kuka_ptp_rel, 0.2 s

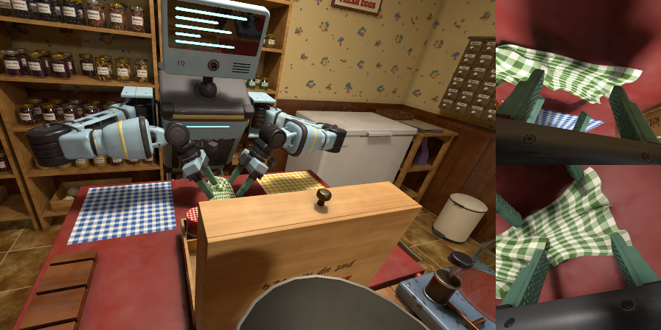R joints 121 39 -82 131 -99 66 24, 415 -29 38, 19 50 -85, 94 -35 0, 70. L joints 119 44 -80 127 -86 65 -3, 417 52 37, 4 -54 -84, 100 8 0, 73. Torso joints 311. Base. Camera 1062 -180 468, -83 34 -45, 33 94 11

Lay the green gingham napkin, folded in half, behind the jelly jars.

R: PTP_REL {A1 -1.00, A2 0.02, A3 -0.61, A4 0.14, A5 -1.44, A6 -0.42, A7 0.10}
L: PTP_REL {A1 -1.03, A2 0.10, A3 -0.59, A4 0.15, A5 -1.30, A6 -0.62, A7 -0.12}
